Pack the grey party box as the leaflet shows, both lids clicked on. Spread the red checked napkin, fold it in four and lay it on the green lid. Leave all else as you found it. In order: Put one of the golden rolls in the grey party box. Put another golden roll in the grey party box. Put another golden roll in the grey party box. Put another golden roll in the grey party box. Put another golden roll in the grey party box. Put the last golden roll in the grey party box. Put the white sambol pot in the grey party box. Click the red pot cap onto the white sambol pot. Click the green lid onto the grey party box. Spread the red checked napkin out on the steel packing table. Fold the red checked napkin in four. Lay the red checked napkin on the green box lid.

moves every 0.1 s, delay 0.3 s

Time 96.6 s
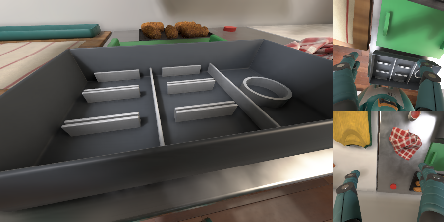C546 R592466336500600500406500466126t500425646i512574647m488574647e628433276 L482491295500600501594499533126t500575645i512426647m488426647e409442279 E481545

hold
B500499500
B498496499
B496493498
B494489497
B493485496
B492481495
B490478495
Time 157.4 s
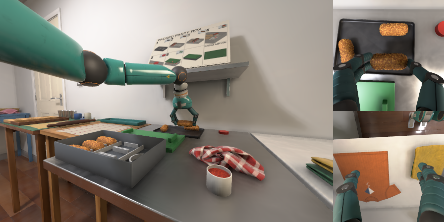C503 R640481244500600500408500539126t500425646i512574647m488574647e625449175 L520523387519588544590502456074t500548646i512457646m488456647e441475331 E524504

L461497462491499504500
L461498462490499505500
L461498461490500505500
L461499461490499505500t500494500m500506500
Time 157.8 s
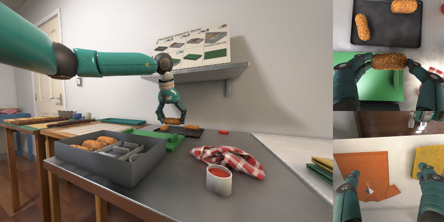C503 R640481244500600499408500539126t500425646i512574647m488574647e625449175 L503518371516591538590502456073t500547646i512458646m488456647e422471328 E524504

L461499461490499505500
L461499462489499505500
L461499462489499504500
L461499462490499504500
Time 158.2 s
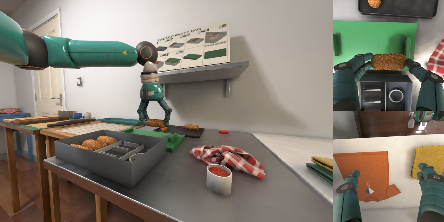C503 R640481244500600500408500539126t500425646i512574647m488574647e625449175 L487518354509596525590503457072t500546646i512459646m488457647e408466322 E524504

L462499461490499505500
L465501461491499504500
L469502463493500503500
L477503469495500502500t500494499i500504500m500505499
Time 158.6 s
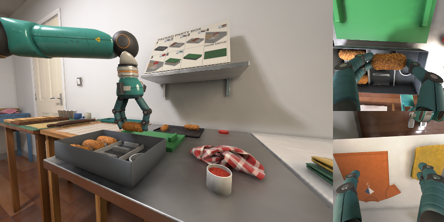C503 R640481244500600500408500539126t500425646i512574647m488574647e625449175 L470517338503599512591502458070t500546646i512459646m488458647e395461313 E524504

L487503478
L494502489
hold
L500500500
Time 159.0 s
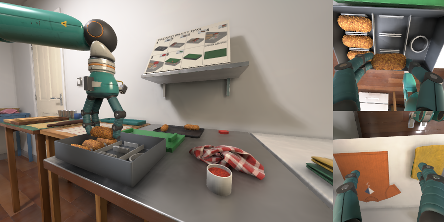C503 R640481244500600500408500539126t500425646i512574647m488574647e625449175 L457518322498600502591502458070t500545646i512460646m488458647e385455302 E524504

hold
L501501500
L501508500
L501516501
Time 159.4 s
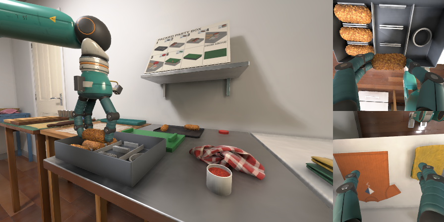C503 R640481244500600499408500539126t500425646i512574647m488574647e625449175 L455519319498600501591502458069t500545645i512460647m488458646e384454300 E524504

L501520501
L500519501500501500500t500494500i500505500m500506500
L500516500
L500512500
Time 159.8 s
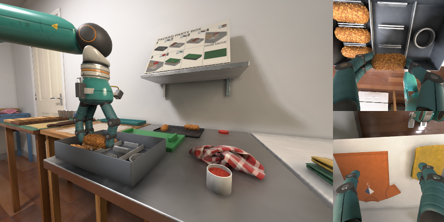C503 R640481244500600499408500539126t500425646i512574647m488574647e625449176 L455523319498600501591502458068t500545645i512460647m488458646e384455301 E524504

L500507500
hold
hold
hold
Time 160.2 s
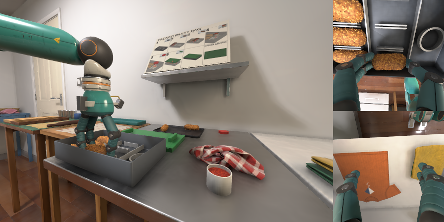C503 R640481244500600499408500539126t500425646i512574647m488574647e625449175 L455530319498600501591502458067t500545645i512461647m488459647e385458303 E524504

Lt500497500i500502500m500503500
L501500499t500501500i500499500m500499500e502497501
L502500499t500502500i500498500m500498500
Lt500503500i500497500m500497500
L501500500t500504500i500496500m500496500
Lt500507500i500489500m500492500
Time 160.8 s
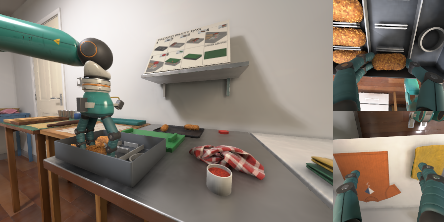C503 R640481244500600499408500539126t500425646i512574647m488574647e625449175 L455530319498600501591502458068t500545645i512461647m488459647e385458303 E524504

Lt500508500i500487500m500489500
L500498500
L500490499t500503500m500495500
L501481500
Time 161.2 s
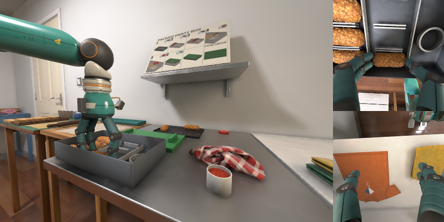C503 R640481244500600499408500539126t500425646i512574647m488574647e625449175 L456530319498600501591502458077t500550645i512457647m488455647e385458303 E524504

L504474505501500500500
L510471511503500499500
L521480522505500498500
L531492532508500497500
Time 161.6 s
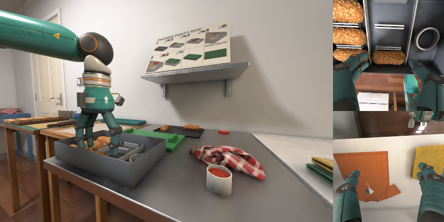C503 R640481244500600499408500539126t500425646i512574647m488574647e625449175 L456526319498600501591502458091t500555645i512446647m488447647e385456303 E524504

L536499538509500496500
L538501540510500496500e529513526
L538501540510500496500
L538500539510500496500
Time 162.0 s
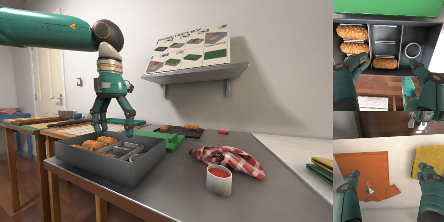C503 R640481244500600499408500539126t500425646i512574647m488574647e625449175 L465518328501600508591503458092t500555645i512446647m488446647e391459309 E524504

L537501539510500495500
L537501540511500495500
L537501540511500495500
L538501540510500496500e530507513
